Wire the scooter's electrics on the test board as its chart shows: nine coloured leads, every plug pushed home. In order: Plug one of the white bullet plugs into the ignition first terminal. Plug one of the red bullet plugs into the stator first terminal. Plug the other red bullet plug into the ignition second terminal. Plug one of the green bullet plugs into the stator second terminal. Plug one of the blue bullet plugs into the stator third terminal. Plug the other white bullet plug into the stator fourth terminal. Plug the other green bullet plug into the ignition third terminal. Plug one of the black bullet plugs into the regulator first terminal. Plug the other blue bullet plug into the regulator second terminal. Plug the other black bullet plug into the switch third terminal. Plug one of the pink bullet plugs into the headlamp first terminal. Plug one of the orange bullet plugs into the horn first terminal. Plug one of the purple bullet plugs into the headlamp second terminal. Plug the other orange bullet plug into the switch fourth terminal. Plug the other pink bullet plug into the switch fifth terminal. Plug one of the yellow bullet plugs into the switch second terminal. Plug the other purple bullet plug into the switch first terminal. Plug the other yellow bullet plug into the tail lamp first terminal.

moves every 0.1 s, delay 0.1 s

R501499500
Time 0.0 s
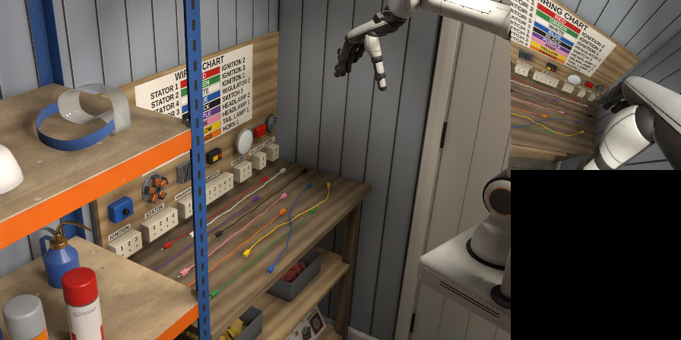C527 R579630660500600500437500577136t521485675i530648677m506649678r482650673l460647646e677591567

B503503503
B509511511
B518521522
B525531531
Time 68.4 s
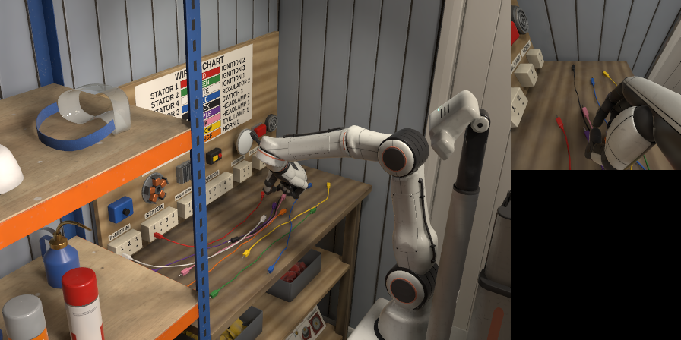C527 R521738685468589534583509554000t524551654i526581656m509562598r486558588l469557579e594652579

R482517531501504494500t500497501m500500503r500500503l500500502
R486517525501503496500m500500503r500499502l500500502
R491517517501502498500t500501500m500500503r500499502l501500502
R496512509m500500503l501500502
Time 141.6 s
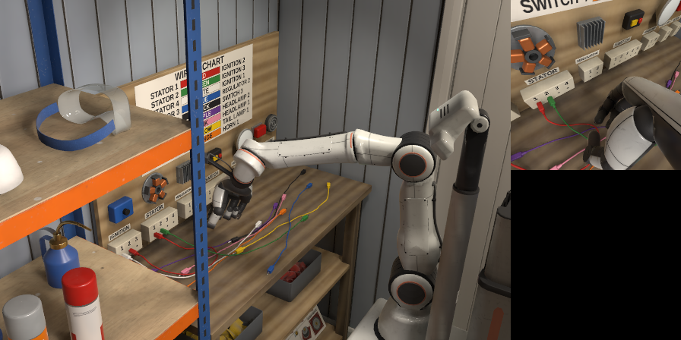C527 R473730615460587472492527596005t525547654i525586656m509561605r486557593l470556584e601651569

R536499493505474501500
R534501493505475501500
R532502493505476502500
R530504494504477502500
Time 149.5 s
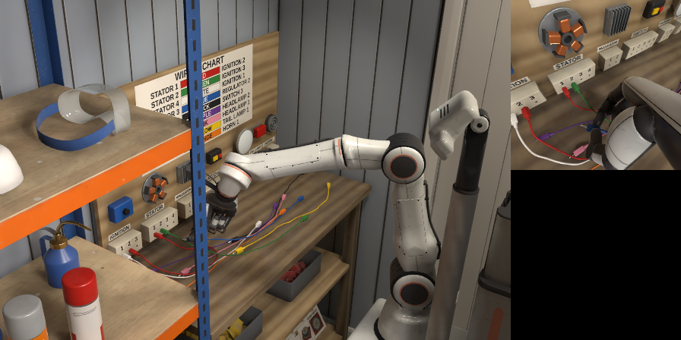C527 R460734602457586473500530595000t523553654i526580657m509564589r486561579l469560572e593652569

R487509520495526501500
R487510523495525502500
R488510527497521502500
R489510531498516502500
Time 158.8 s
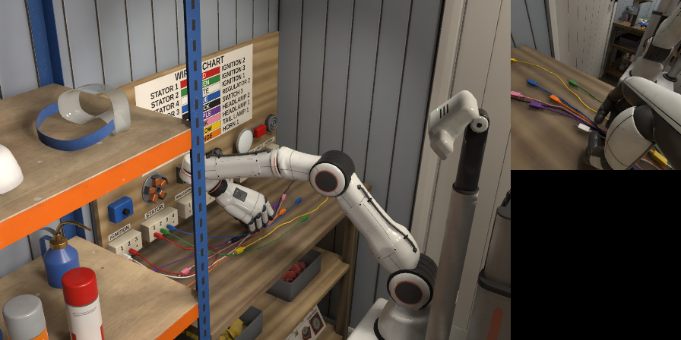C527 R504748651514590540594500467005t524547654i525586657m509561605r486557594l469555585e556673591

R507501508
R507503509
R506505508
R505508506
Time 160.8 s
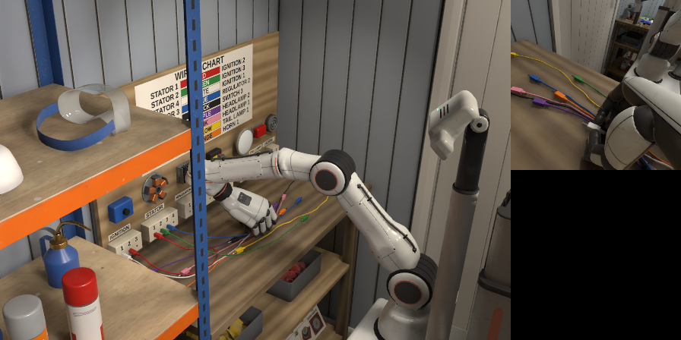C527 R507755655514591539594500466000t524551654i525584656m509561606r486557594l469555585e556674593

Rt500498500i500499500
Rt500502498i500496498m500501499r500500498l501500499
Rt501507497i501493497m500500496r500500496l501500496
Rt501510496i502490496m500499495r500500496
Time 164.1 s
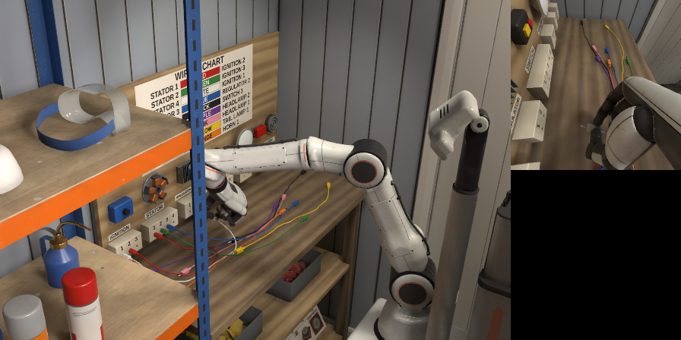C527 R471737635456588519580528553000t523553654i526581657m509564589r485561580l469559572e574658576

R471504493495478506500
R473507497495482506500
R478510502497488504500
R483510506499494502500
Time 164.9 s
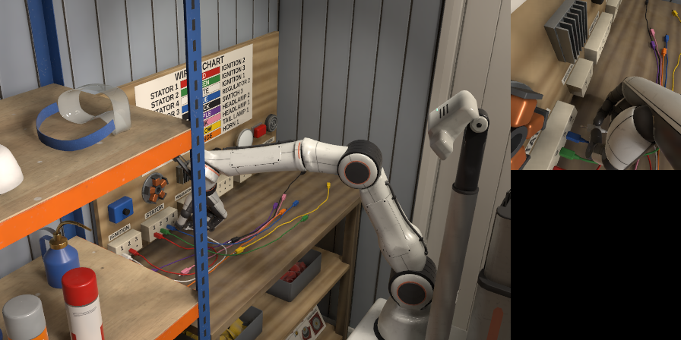C527 R451742630446584492552541575000t523553654i526581657m509564589r485561580l469559572e571660578

R501500501
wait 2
R501499501
hold
Rt505520489
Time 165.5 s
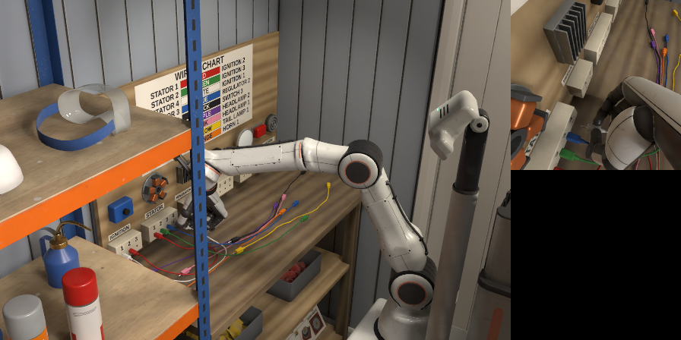C527 R451742631446583492552541575000t523553654i526581657m509564589r485561580l469559572e571660578

hold
hold
R500499501500503499500
R498499502499507498500
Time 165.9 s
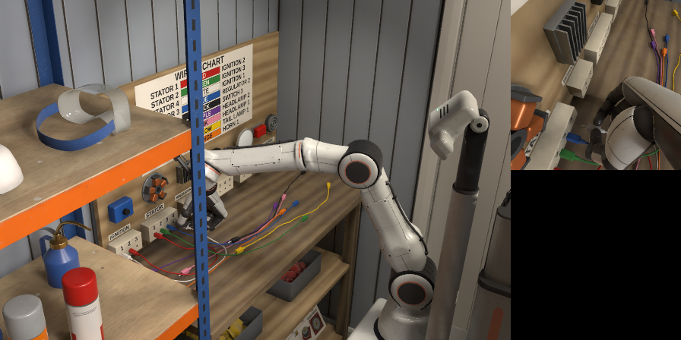C527 R452742631446584493553541574000t523553654i526581657m509564589r485561580l469559572e571660578

R496500502498508497500
R496500502498507497500
R496499503499505498500
R496499503
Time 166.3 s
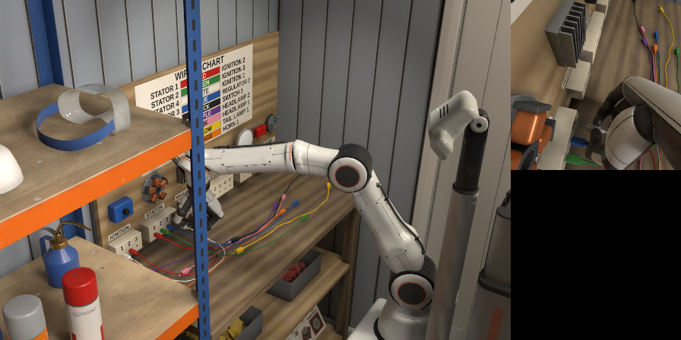C527 R450743632449586496562540567000t524553654i526581657m509564589r485561580l469559572e565664580

R497499503500501500500
R498499503
R498499502
R498499502
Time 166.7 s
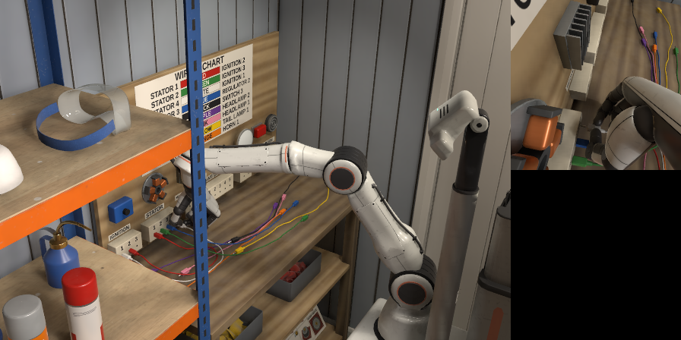C527 R448743633449586497564540566000t524553654i526581657m509564589r485561580l469559572e562666580

R498498502
R498498503
R501499500
hold
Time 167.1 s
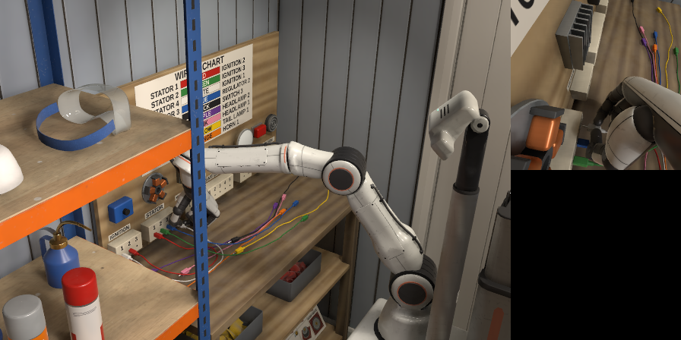C527 R448743633449586497564540566000t523553654i526581657m509564589r485561580l469559572e561666581

hold
hold
hold
hold
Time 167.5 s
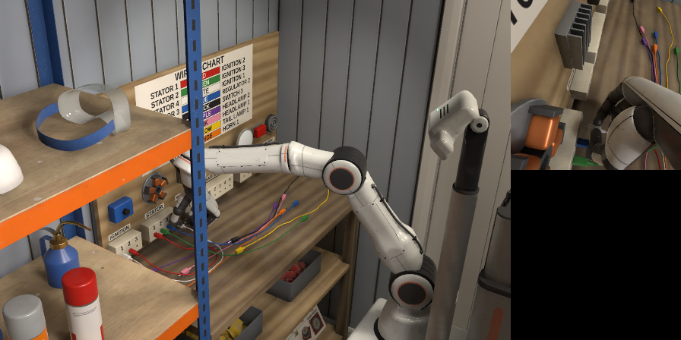C527 R448743633449586497564540566000t523553654i526580657m509564589r485561580l469559572e562666580

hold
R504499499
R506499497
R508498495
R507498496
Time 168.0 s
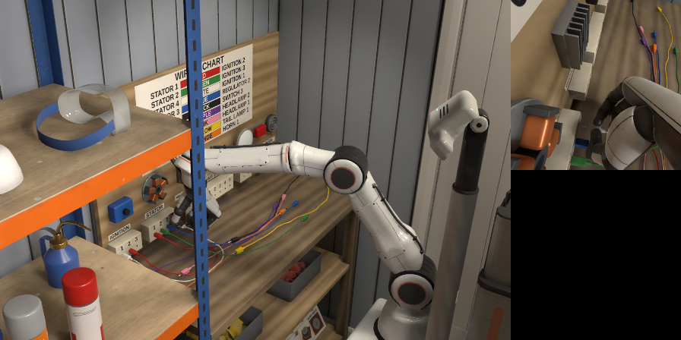C527 R449743633449586497563540566000t523553654i526580657m509564589r485561580l469559572e563665580

R505499498
hold
hold
hold
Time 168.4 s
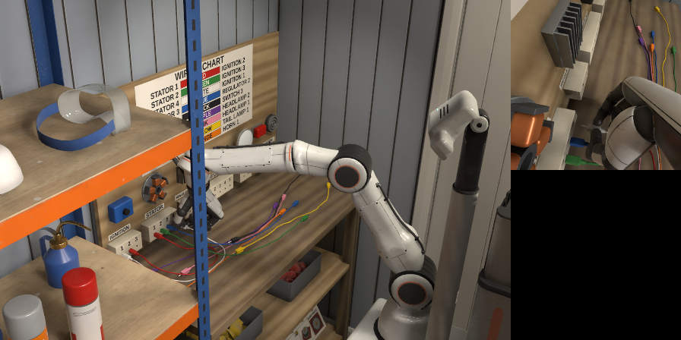C527 R451743632449586497563540566000t523553654i526581657m509564589r485561580l469559572e565664579

Rt506520489
hold
R501498499
hold
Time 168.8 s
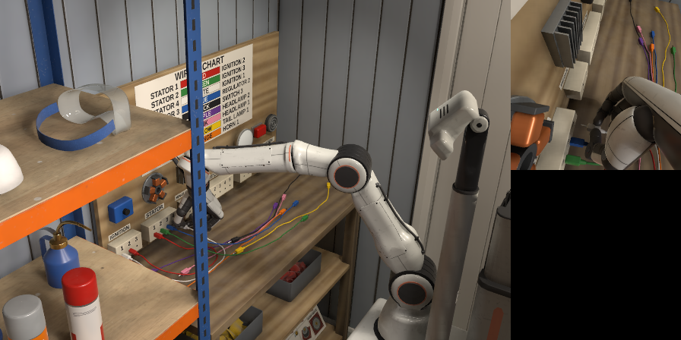C527 R451743632449586497564540566000t524553654i526580657m509564589r485561580l469559572e565664579

hold
hold
R501499500500499501500
R501499501501495502500
R500498502501491503500
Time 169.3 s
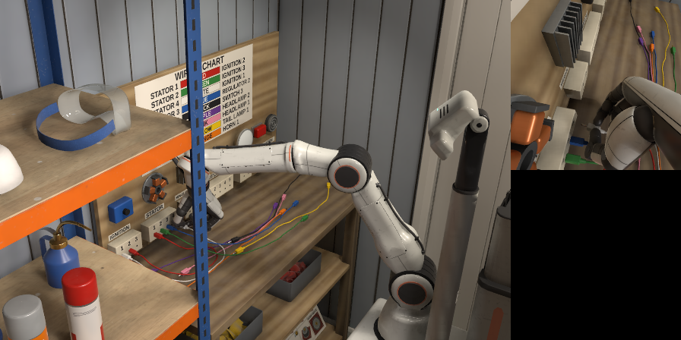C527 R450742631449586497563540567000t524553654i526580657m509564589r485561580l469559572e565664579

R499497503501492504500
R499498503501495503500
R498499503501497501500
R497499503
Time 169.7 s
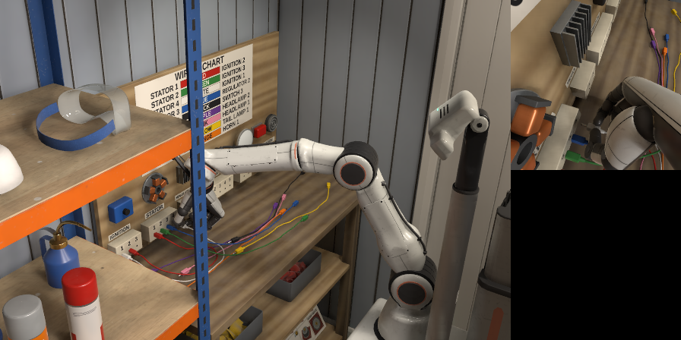C527 R449742632446584493554541574000t524553654i526580657m509564589r485561580l469559572e568662579

R498499503
R499499502
R499499501
R499499501
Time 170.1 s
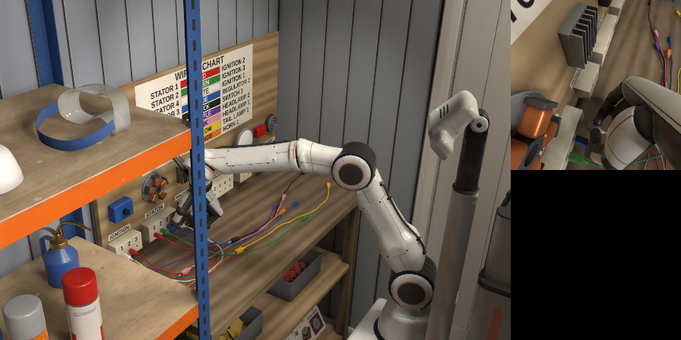C527 R448742633446584492553541574000t524553654i526580657m509564589r485561580l469559572e567662580

hold
hold
hold
R500499501
R499499502
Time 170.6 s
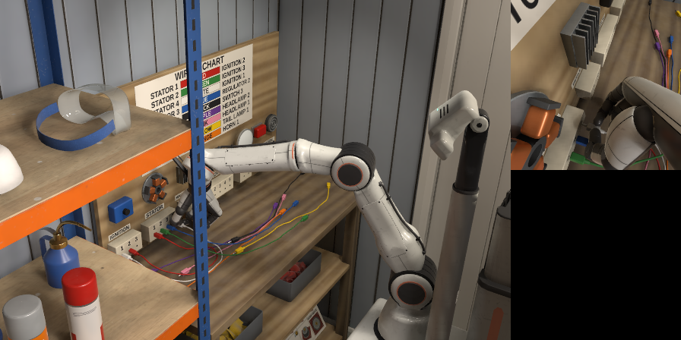C527 R447742633446584492553541574000t525553654i526580657m509564589r485561580l469559572e567663580

hold
R500499501
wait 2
R499499502
R497499503
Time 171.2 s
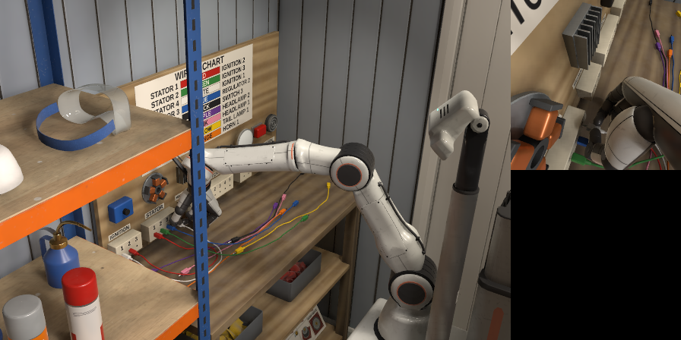C527 R447742634446584492553541574000t524553654i526580657m509564589r485561580l469559572e566663580

R496499503
R496499504
R494499505
R493499506
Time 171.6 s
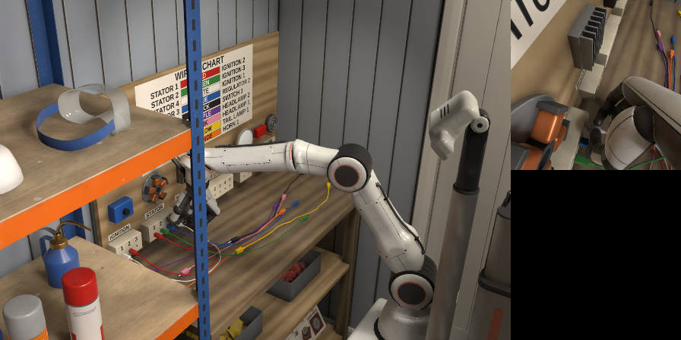C527 R446742635446584492553541574000t524553654i526581657m509564589r485561580l469559572e565664581

R495500504
R496499503t504521489
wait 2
R498499502
R500499500
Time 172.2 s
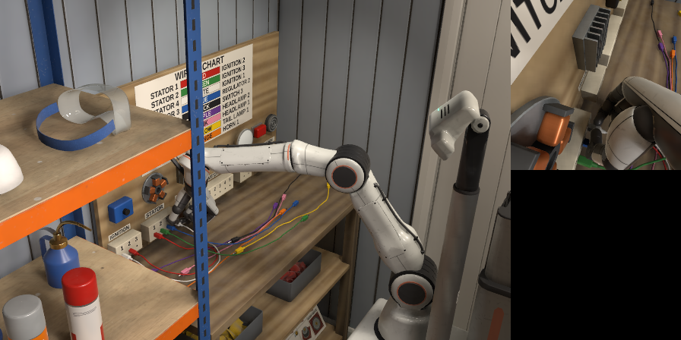C527 R445742635446584493553541574000t523553654i526581657m509564589r485561580l469559572e564665581

R502499499
R503499499
R503499499
hold
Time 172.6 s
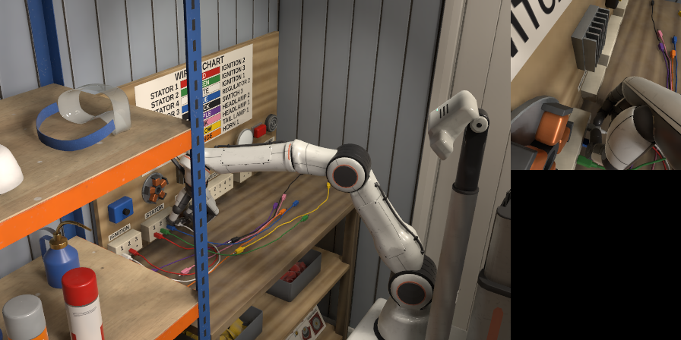C527 R445742635445583493553541574000t524553654i526581657m509564589r485561580l469559572e564664581

hold
R502499499t502511495i502489495
Rt499500500i500499500
Rt500499500i500501500
Rt500498500i500502500
Rt500498499i500502499
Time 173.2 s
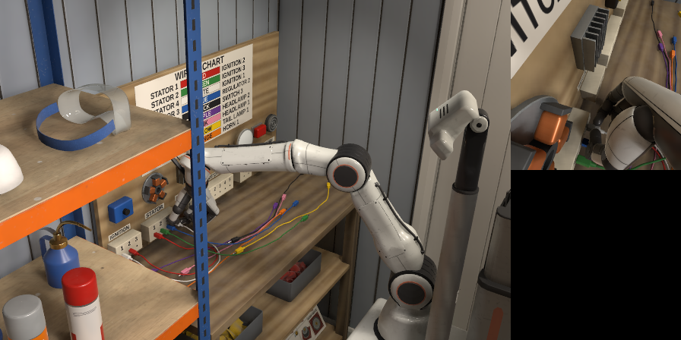C527 R445742635446584493553541574000t524552655i526582657m509564589r485561580l469559572e565664581

Rt500497500i500503500
Rt500494500i499506499m500499506r500499502l501498504
Rt501495500m500498510r500497509l500498504
Ri499502500m500497511r500499507l501497508
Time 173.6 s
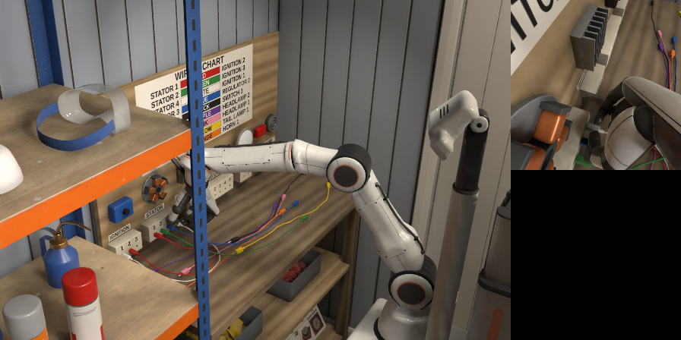C527 R445742635446584492553541574006t524547655i526587657m509563592r485560581l469558574e565664581

Rm499500508r500499504l500499505
Rm499500506r500500503l501500505
Rm500500503r500500503l501500502
Rm500500503r500500503l501500502
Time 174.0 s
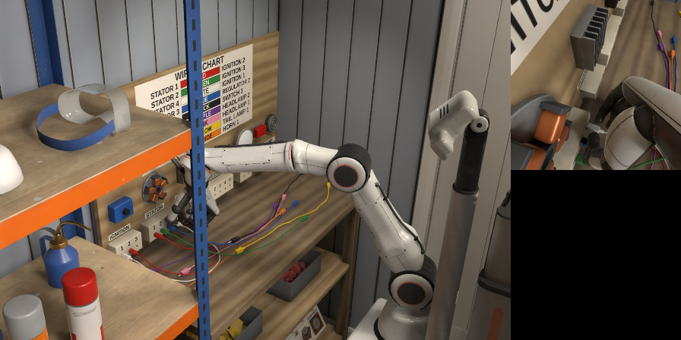C527 R445742635446584492553541574008t525545654i525588657m509561603r485558588l469557581e565664581

Rm500501502r500500503l501500502
Rr500500503l500500502
R507495499t500501500i500498499r500499503l501499502
R517488497t500505498i501494497m500500498r500499500l501499500
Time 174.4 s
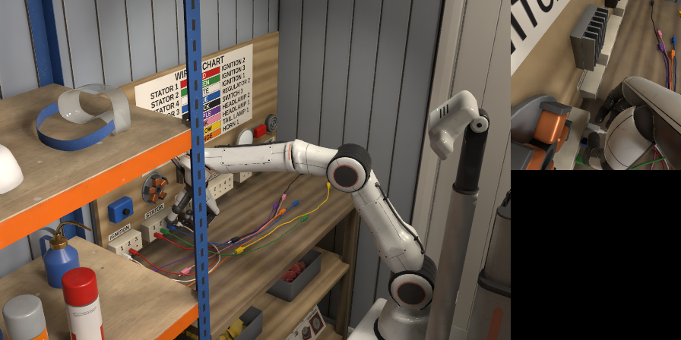C527 R445742635446584492553541574008t525545654i525588657m509562605r486558592l469556583e565664581

R529482498501505500500t500501500i500498499m500501500r500499501l501499501
R540479500503512498500t500505498i501495498m500500498r500500498l500500499
R548480503504519496500t500499501i500501501m500500502r500500501l500500501
R553483507504524494500t500501500i500498500m500500501l500501500
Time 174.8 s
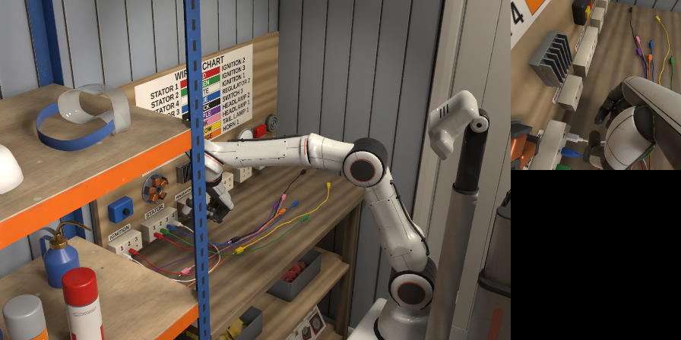C527 R459735635446584501562538569003t525549653i526584655m509562604r486557592l470555584e574659578

R554488511504526493500t500498502i499502502m500500502l501500501
R555492513504528492500t500499501
R555496514503528492500
R554500515503527492500i500501500
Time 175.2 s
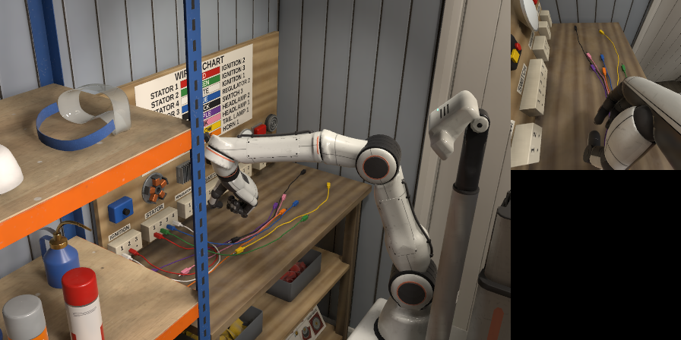C527 R483730641459587525586529541004t524548655i525586657m509561605r486557593l470555585e581655576

R553502517502527491500
R553505517501528491500
R552509517501529491500
R551512517500528490500
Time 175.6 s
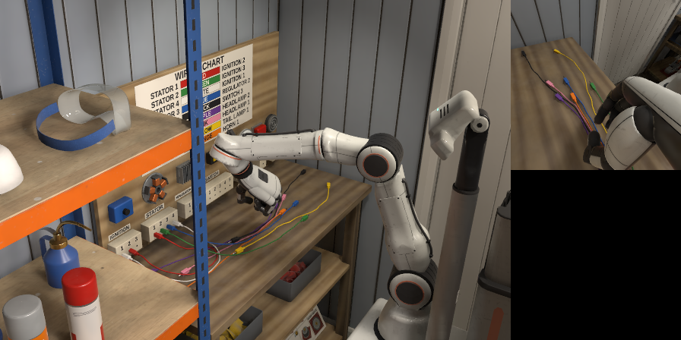C527 R507731649481590540598519505005t524547655i525586657m509562606r486557593l470555585e582655578

R549514518499527491500
R547517518499527491500
R543520517499526492500
R536522515498523493500
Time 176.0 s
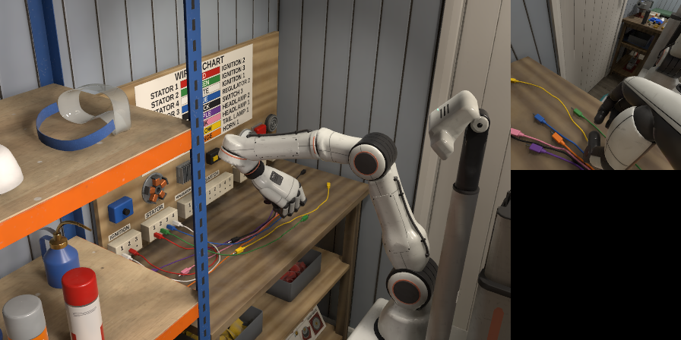C527 R529738657508591541594507466005t524547655i525586657m509562606r486557593l470555585e579658584

R528522513498516494500
R519521510499508497500
R512515506500503499500
R506506502
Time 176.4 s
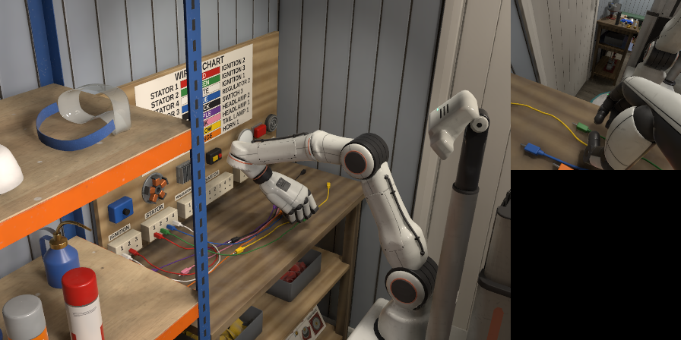C527 R541748662521591536585501448005t524547655i525586657m509562606r486557593l470555585e576661592

hold
hold
hold
R504500503500495500500t500499500
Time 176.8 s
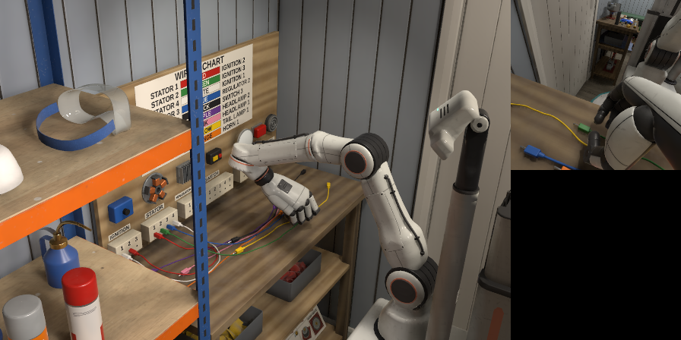C527 R541748662521591536585501448005t524547655i525586657m509562606r486557593l470555585e576661593

R508501507500490500500
R509503507500487500500
R508505505501487500500
R506507503501490499500
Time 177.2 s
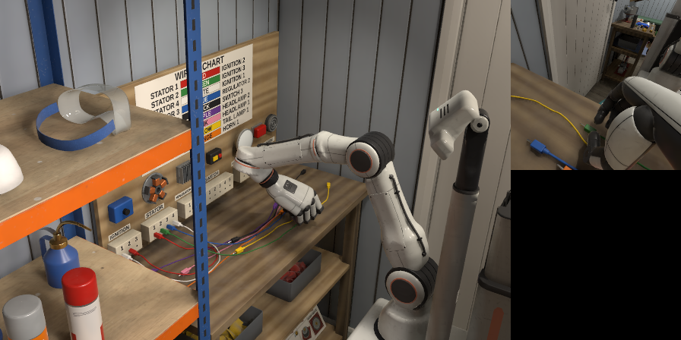C527 R544750665516591539592500461006t524547655i525586657m509562606r486557593l470555585e579659591

R504509502500493500500
R502509501500496500500
R502506500
R501504500
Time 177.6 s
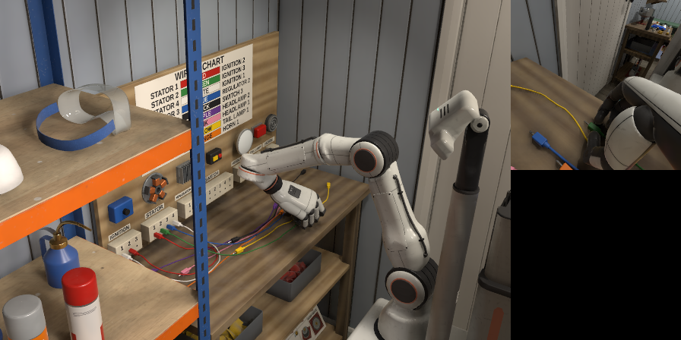C527 R545754666513590541595500470006t524547655i525586657m509562606r486557593l470555585e581658589

R501503500
hold
hold
hold
Rt500505500i501494500
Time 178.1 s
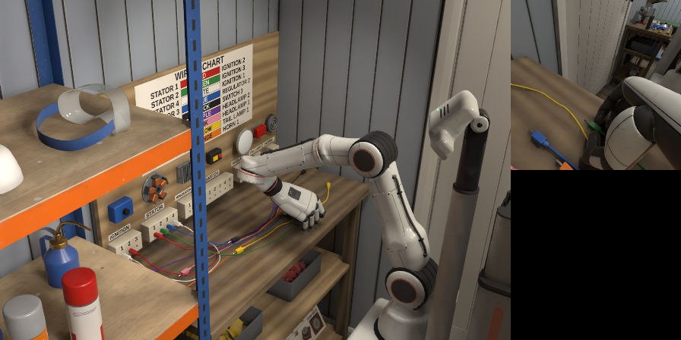C527 R545755666513590541595500470006t524547655i525586657m509562606r486557593l470555585e580658589

hold
Rt500505500
Rt500499500i500499499
Rt500502498i500496497m500500498r500500499l500500499
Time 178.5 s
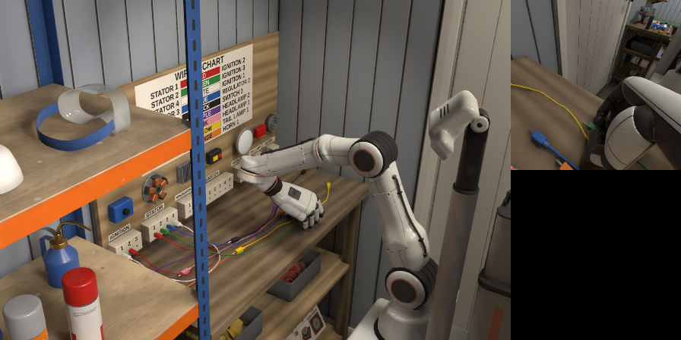C527 R545755666513590541595500470000t524551655i526582658m509562606r486557593l470555585e580658589

Rt501506497i501492496m500499495r500500496l500500496
Rt501509496i501491496l501500496
Rm500500495r500500496l501501496
Rt501509497i502492496m500500495r500500496l501501496
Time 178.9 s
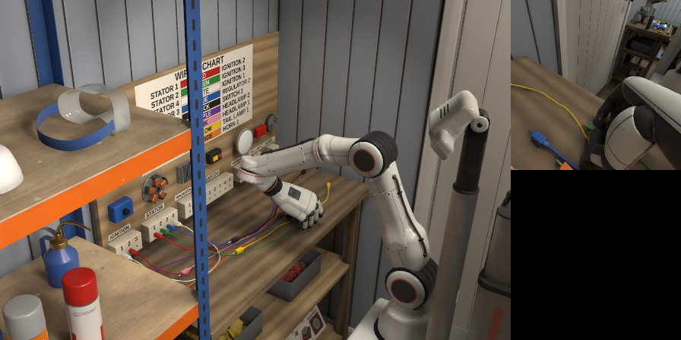C527 R545755666513590541595500470000t524551654i526580656m509561601r486557590l470556581e580658589

Rr500501496
Ri502491496m500500496r500501496l501501497
Rm500500496r500501496l500501497
hold
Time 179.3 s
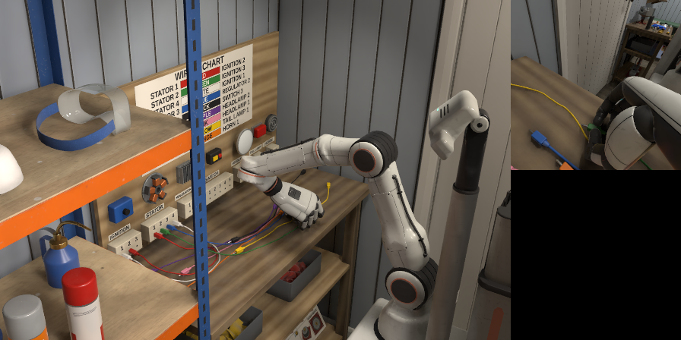C527 R545755666513590541595500470000t524552654i527580657m509561595r486558585l470557577e580658589

R501498500t502513494i502486492m500501496r500501496l500501497
R501494500t503517491i503483489
R501491499t503518491i503482489r499502498l500501498
R501491499t503519491i504481489m500502498r499502498l500501499
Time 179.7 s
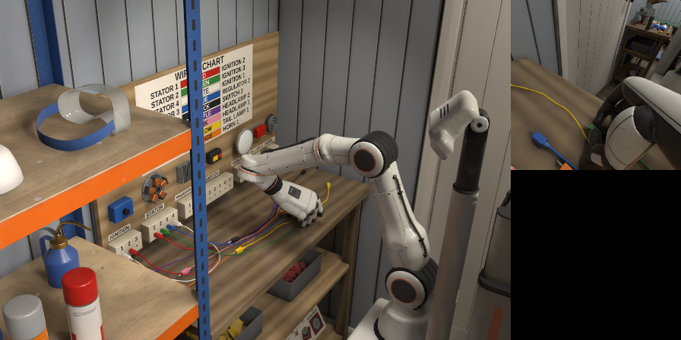C527 R545753666513590541595500470000t524552654i526580657m509562591r486559581l469558573e581658589

R500491500l500501499
R500491500t503518491r500502499
R501493500
R501496500
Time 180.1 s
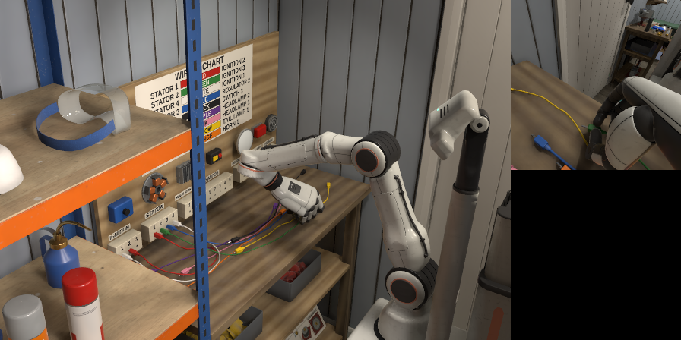C527 R545750666513591541595500470000t523553654i526580657m509564589r486561580l469559572e582658588

hold
hold
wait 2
R505495489t505520490i505479487
R508490478
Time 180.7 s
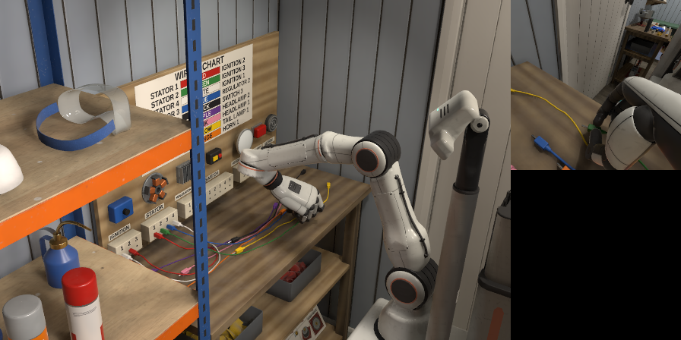C527 R545749666513590541595500470000t523553654i526580657m509564589r486561580l469559572e582658588

R504484467500496501500
R497481460500492501500
R486480455500489502500
R475482454500485503500
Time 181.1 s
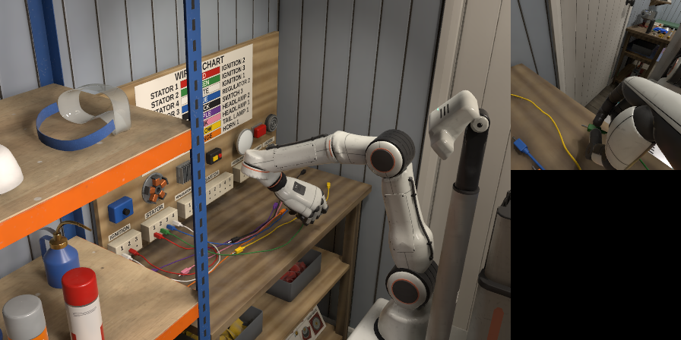C527 R546743653509590542597502476000t523553654i526580657m509564589r486561580l469559572e590653579

R466484456500483504500
R462487460500484504500
R459489462499484504500
R457491464499483504500
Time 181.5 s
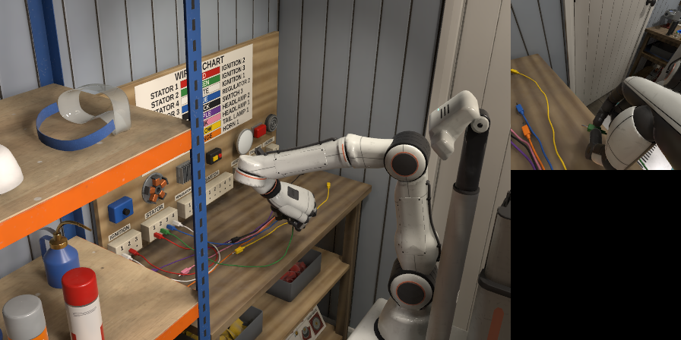C527 R531736634494590544600507500000t523553654i526580657m509564589r486561580l469559572e597651571

R455492465499483504500
R454494466498483504500
R453495467498483504500
R452496468498483505500
